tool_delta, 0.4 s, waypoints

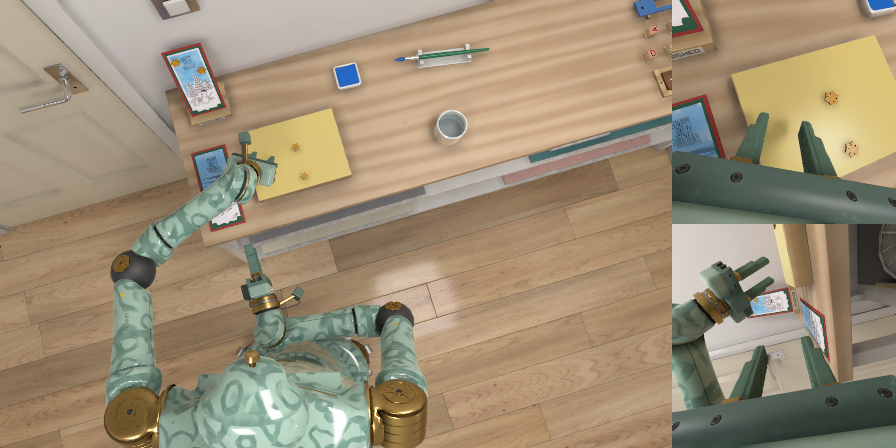R -220 1396 164, -29 7 95, 1 100 -7, 40. L -195 1389 398, 14 85 52, 97 0 -26, 36. Base. Camera 1471, -1 99 16, 100 1 0

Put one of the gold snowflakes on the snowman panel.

R500500500500500500500 L543566528501500499503 B500500500
